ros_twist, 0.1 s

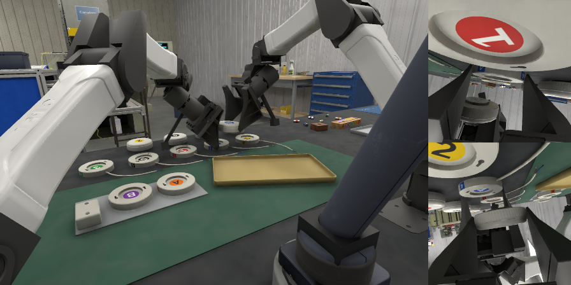R 483 -153 64, -8 82 -56, -100 -10 0, 73. L 508 -86 11, -4 -73 -68, 100 -4 -1, 75. Camera -116 160 230, 88 -36 -31, -39 -92 -3

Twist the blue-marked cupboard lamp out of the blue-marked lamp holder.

right_twist: {linear: {x: -0.222, y: -0.061, z: 0.015}, angular: {x: -0.07, y: 0.03, z: -0.26}}
right_gripper: {position: 0.068}
left_twist: {linear: {x: -0.005, y: 0.003, z: 0.002}, angular: {x: 0.02, y: 0.03, z: 0.00}}
left_gripper: {position: 0.075}
